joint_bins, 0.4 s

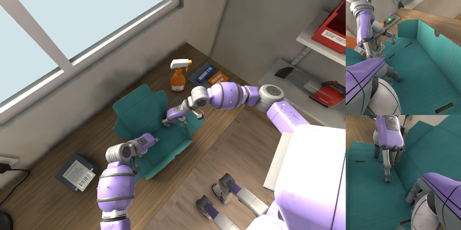R joints 104 32 -77 89 86 -54 5, 553 4 824, -20 16 -97, 63 78 0, 30, tips 16 15 107, 16 77 107, 6 43 74, -10 40 66. L joints 106 50 -80 85 110 -64 -58, 548 167 813, 1 0 -100, -10 100 0, 69, tips 15 10 122, 15 -104 124, 6 -44 74, -10 -40 66. Torso joints 328. Base. Camera 359 191 1577, 30 -27 -92, -64 -77 1

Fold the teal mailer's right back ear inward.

143 134 140 138 142 106 125 81 128 128 128 128 128 128 128 128 128 128 128 128 128 128 128 127 128 128 128 144 128 128 128 128 128 128 128 128 128 128 128 128 128 128 128 128
